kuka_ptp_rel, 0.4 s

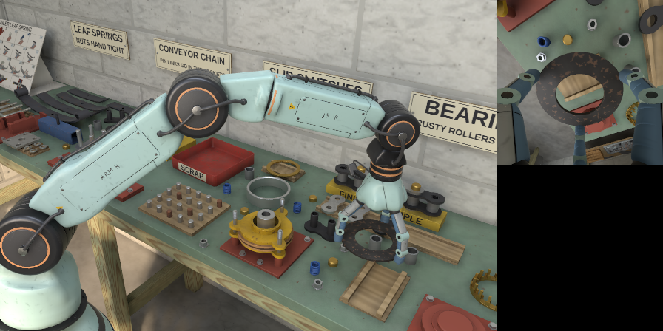R joints 50 40 58 9 75 5, 405 -471 129, 1 -1 -100, 55 -83 1, 126, tips 0 -73 147, 62 35 147, -61 34 147. Torso joints 160. Base. Camera -337 -685 707, 71 51 -49, 59 -81 0

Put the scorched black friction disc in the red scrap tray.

PTP_REL {A1 -8.91, A2 -9.23, A3 13.13, A4 -1.23, A5 -5.06, A6 4.92}
GRIP(111.5)
